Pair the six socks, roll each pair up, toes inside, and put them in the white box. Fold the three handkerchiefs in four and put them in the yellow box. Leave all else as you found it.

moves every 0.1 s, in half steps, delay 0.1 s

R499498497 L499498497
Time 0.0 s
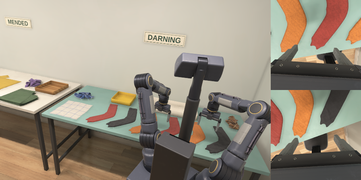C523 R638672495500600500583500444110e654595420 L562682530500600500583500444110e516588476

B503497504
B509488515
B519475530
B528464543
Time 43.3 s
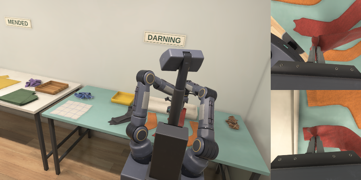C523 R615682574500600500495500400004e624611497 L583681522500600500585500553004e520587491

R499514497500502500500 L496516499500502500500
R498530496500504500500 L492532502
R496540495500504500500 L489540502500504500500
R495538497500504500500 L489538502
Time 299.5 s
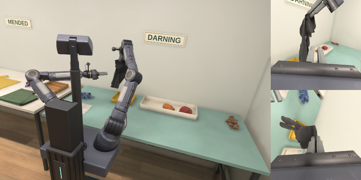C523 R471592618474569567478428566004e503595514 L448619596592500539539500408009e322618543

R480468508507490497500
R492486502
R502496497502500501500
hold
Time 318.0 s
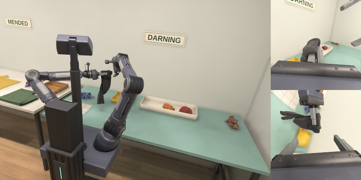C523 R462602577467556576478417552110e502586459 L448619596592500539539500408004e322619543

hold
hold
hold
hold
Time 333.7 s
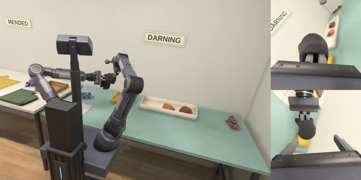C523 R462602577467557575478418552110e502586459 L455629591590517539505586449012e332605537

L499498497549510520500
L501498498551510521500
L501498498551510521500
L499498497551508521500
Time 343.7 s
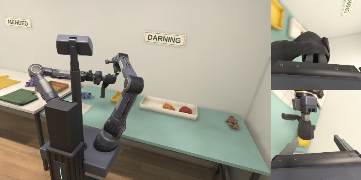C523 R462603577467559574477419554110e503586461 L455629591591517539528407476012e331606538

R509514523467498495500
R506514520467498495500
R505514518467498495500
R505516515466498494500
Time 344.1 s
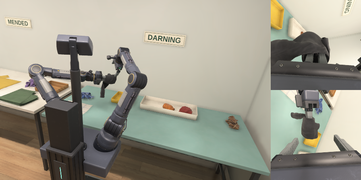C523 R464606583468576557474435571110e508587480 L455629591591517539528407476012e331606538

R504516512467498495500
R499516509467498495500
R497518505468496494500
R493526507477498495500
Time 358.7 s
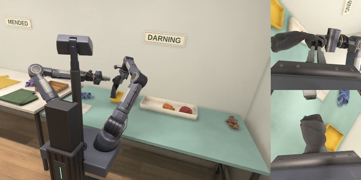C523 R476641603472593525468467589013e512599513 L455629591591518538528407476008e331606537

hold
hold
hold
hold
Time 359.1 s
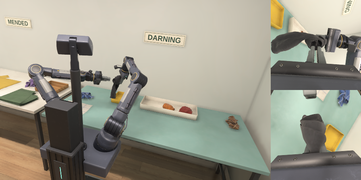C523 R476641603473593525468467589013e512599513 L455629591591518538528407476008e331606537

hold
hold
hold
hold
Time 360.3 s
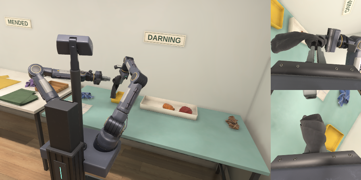C523 R476641603473593525468467589013e512599513 L455629591591518538528407476008e331606537

hold
hold
hold
hold
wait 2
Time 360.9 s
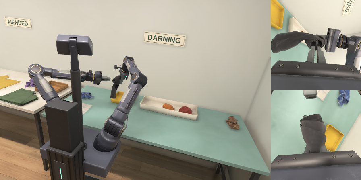C523 R476641603473593525468467589013e512599513 L455629591591518538528407476008e331606537

hold
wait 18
R507504493497512498500
R515508488493522496500
R520510484492528495500
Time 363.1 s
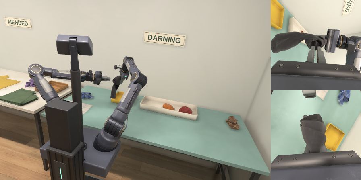C523 R477642602475594525473469591013e512598513 L455629591591518538528407476008e331606537

R520508484493528493500
R520508484493530493500
R519510486492530495500
R517512485492528495500
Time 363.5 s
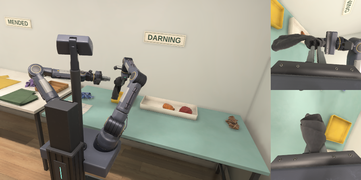C523 R481644600484596524491474596013e510596510 L455629591591518538528407476008e331606537

R515510484493528493500
R515508484493528493500
R515510484492530495500
R515512484492528495500
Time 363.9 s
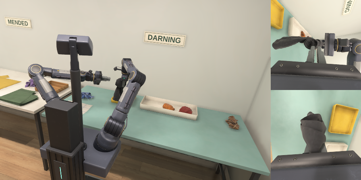C523 R484646597493598521509480598013e508595509 L455629591591518538528407476008e331606537

R513512484492528495504
R511512483492528495500
R511512483493530496500
R510510485495530497500
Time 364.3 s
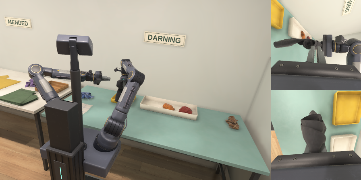C523 R487649594501599516528485595013e507594509 L455629591591518538528407476008e331606537

R508508488497530498500
R505508489497530501500
R503508488496530502500
R503506488498530503500
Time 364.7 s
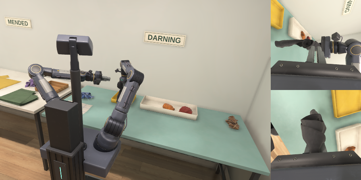C523 R488651592504599512548487587013e505593509 L455629591591518538528407476008e331606537

R502506489498530503500
R502506487498530503500
R502508487499530502500
R502508487501530503500
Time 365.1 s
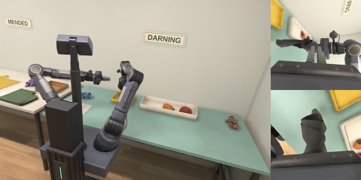C523 R489653590505599510566490575013e505593508 L455629591591518538528407476008e331606537

R502508487498530503500
R500508486498530503500
R498508484498530503500
R498508484499532502500
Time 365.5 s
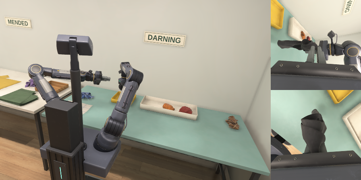C523 R489655587505600508580492559013e504592507 L455629591591518538528407476008e331606537

R498508484499530502500
R498508484499530504500
R498508484499530504500
R498508484498530503500
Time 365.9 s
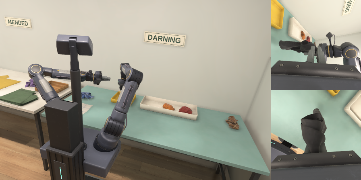C523 R488657584504600506591494540013e504591505 L455629591591518538528407476008e331606537

R497508483498532503500
R497508483499530502500
R495508482499530502500
R495510482498530503500
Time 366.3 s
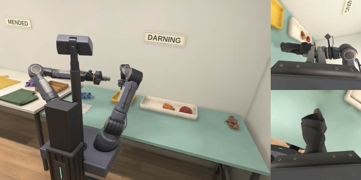C523 R488659582504600504598496520013e503591504 L455629591591518538528407476008e331606537

R495508482498530503500
R495508482498530503500
R495508482499532502500
R494510484501532503500
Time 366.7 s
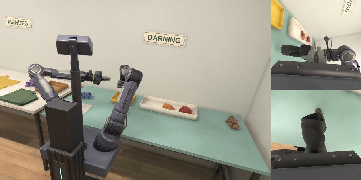C523 R487661578502600502600498498013e503590502 L455629591591518538528407476008e331606537

R492510483499530504500
R492510483498530503500
R494508484498528503500
R495504490499518502500
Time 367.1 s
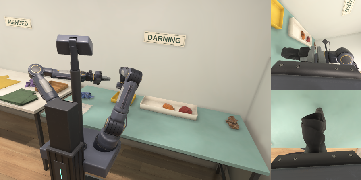C523 R485664575501600500597500477013e502589500 L455629591591518538528407476008e331606537

R499502494500508500500
hold
hold
hold
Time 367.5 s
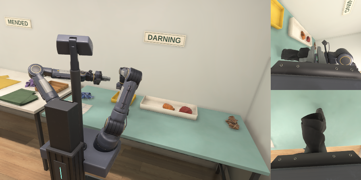C523 R485664575500600500596500472013e502589500 L455629591591518538528407476008e331606537

hold
hold
hold
hold
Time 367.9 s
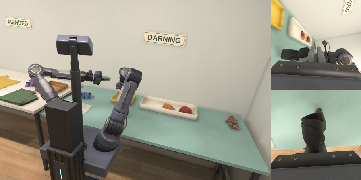C523 R485664575500600500596500472013e502589500 L455629591591518538528407476008e331606537

hold
hold
hold
hold
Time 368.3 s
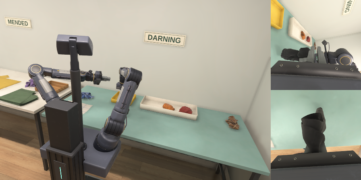C523 R485664575500600500596500472013e502589500 L455629591591518538528407476008e331606537

hold
R506512494501502503500
R513528492
R518536490502500504500
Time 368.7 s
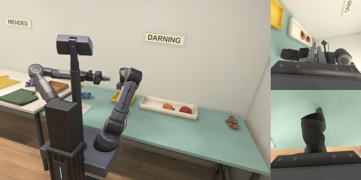C523 R485666574499600500596501471013e502589500 L455629591591518538528407476008e331606537

R520534492502500504500
R520532492
R520532492501502503500
R520530492502502504500
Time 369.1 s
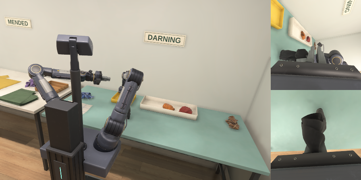C523 R490674573497600501596503471013e504589499 L455629591591518538528407476008e331606537

R523530491503500507500
R525530490503500507500
R525528490501500506500
R525528490501502506500
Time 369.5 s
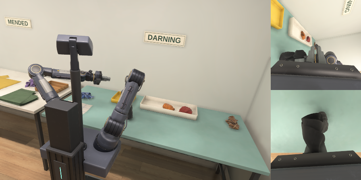C523 R494680571493600502596507471013e506590499 L455629591591518538528407476008e331606537

R525528490501502506500
R525528490502500504500
R525526490502500504500
R527526489501500506500
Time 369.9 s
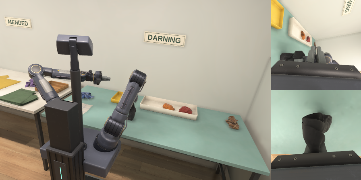C523 R500686570490599503595511472013e509591499 L455629591591518538528407476008e331606537

R528526490501500506500
R528526490502502504500
R525526490504502505500
R525526490503500507500
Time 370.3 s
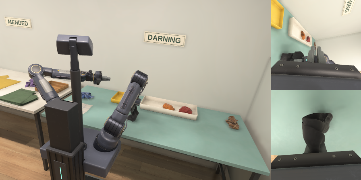C523 R506692568487599504595514471013e512592499 L455629591591518538528407476008e331606537

R528526490501500506500
R528526490501500506500
R527524489503500507500
R527524489503502507500
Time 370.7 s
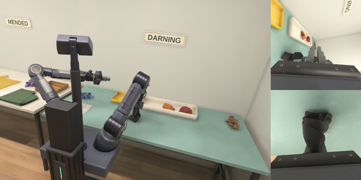C523 R511698566482598505594519472013e515594500 L455629591591518538528407476008e331606537

R528524490503502507500
R528526490502500508500
R527524491503500507500
R527524491503500507500
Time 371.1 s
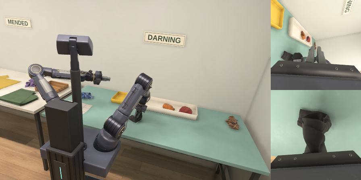C523 R517703564477597507593524472013e519597500 L455629591591518538528407476008e331606537

R525522490503500507500
R529522488503500509500
R529520488503500509500
R529520488502500508500
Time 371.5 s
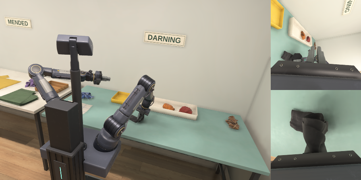C523 R523708563472596509592529473013e523600501 L455629591591518538528407476008e331606537

R531520489501500506500
R533518490502502504500
R531514489502502504500
R520506492
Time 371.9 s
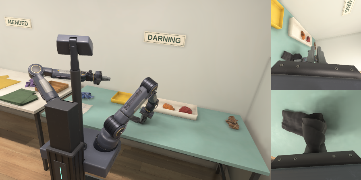C523 R530713561468594510590533473013e528603501 L455629591591518538528407476008e331606537

R506502494
hold
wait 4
R497498501
hold
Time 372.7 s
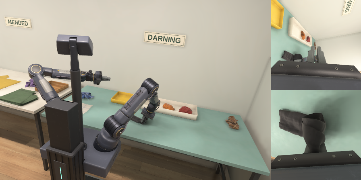C523 R532713560468594510590534473013e530604501 L455629591591518538528407476008e331606537

hold
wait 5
R498500499499500502540
R498500499499500502540
R500498500502500501540
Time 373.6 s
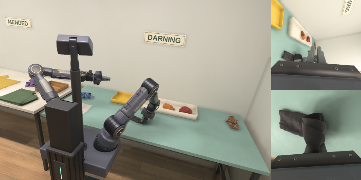C523 R531713560467594510590534473013e530605501 L455629591591518538528407476008e331606537

R501498498502500501540
R499498497500500500532
hold
hold
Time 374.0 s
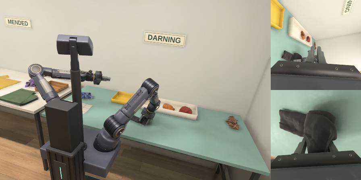C523 R531713560467594510590535473055e530605501 L455629591591518538528407476008e331606537

hold
hold
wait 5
R507480497
R513462494
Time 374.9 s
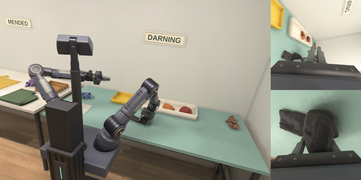C523 R531713560467594510590535473062e530605501 L455629591591518538528407476008e331606537

R517452492501500498500
R514452493
R512452493499502497500
R509452494497504493500
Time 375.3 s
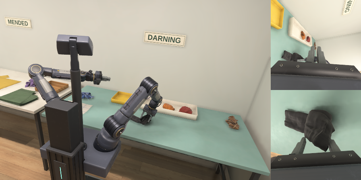C523 R535704559468594510590534473062e527601497 L455629591591518538528407476008e331606537

R508450495497504491500
R507452497495504490500
R503460502493508488500
R497468508493510486500
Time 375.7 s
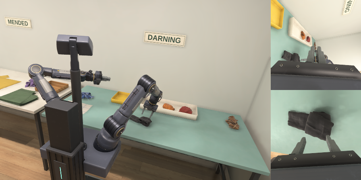C523 R537694558474596508591527469062e523597493 L455629591591518538528407476008e331606537

R484480518494510487500
R471490526495508490500
R466498530495508492500
R464498534497506491500
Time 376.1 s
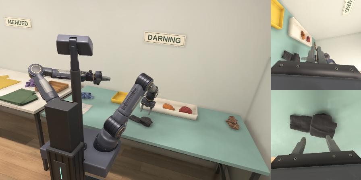C523 R533690563483598506591518462062e519595494 L455629591591518538528407476008e331606537

R465498532497506491500
R463496531497506493500
R464498529497506493500e495504523
R463500528498508492500
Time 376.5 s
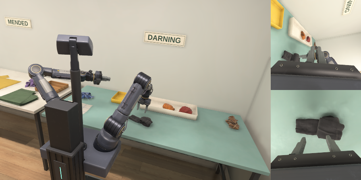C523 R526690570489599504590511457062e517595499 L455629591591518538528407476008e331606537

R461502527498508492500
R462506525497508493500
R464512526497506493500
R465514525497506493500
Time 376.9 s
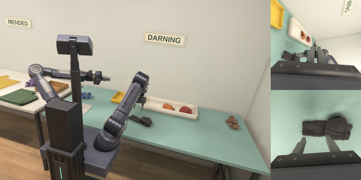C523 R518691576495600502587505452062e514596505 L455629591591518538528407476008e331606537

R463518524497508493500
R467518521497508493500
R478512515
hold
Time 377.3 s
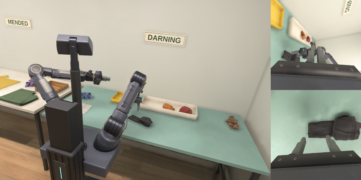C523 R511695581500600500585500448062e511597512 L455629591591518538528407476008e331606537

hold
hold
hold
R499498497
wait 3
R497510498501502498466
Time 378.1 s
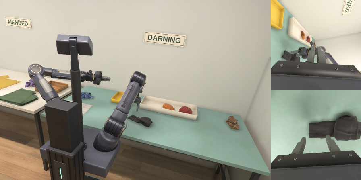C523 R510695581500600500585500448062e510597513 L455629591591518538528407476008e331606537

R496522499501504498500
R493528500500506500500
R492528502500506500500
R492528502500506500500
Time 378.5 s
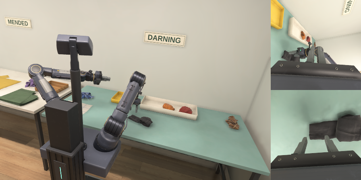C523 R509700581500600500583500445046e510598515 L455629591591518538528407476008e331606537

R494528501500506500500
R497528501500506500500
R497528501502506501500
R498528499
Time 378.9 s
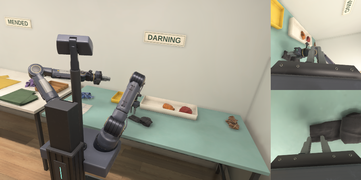C523 R508706582500600500581500442028e509600518 L455629591591518538528407476008e331606537

R499528497500504500500
R501526498
R500528500
R501528498
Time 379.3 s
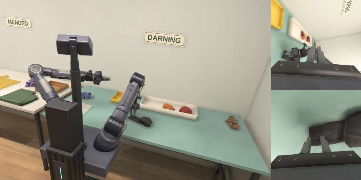C523 R508712582500600500580500440028e510603521 L455629591591518538528407476008e331606537

R499526497
R499516497
hold
hold
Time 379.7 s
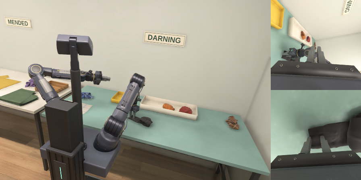C523 R508717582500600500580500440028e510605524 L455629591591518538528407476008e331606537

hold
R500500500
R500502500
R499504497
R499504497
R499504497
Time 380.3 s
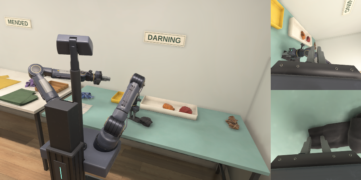C523 R508717582500600500580500440028e510605524 L455629591591518538528407476008e331606537

hold
hold
R501504498
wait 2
R499504497500500500497
R502504497
R503502495
R504502493500500500496
R504504493500500500497
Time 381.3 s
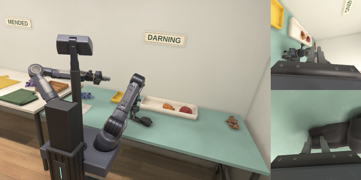C523 R508717582500600500580500440024e510605524 L455629591591518538528407476008e331606537

R504504493
R504504493500500500497
R506504494
R506502494500500500497
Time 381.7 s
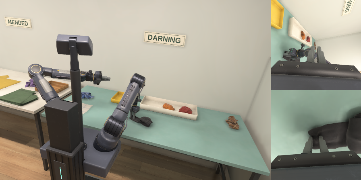C523 R509717581500600501580500440019e510605524 L455629591591518538528407476008e331606537

R506502494
R504504493500500500497
R504504493
R504502493500500500497
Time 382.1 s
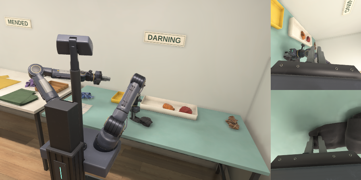C523 R510717581500600501580500440013e511605523 L455629591591518538528407476008e331606537

R504502493
R506504494500500500497
hold
R503502495498500499497
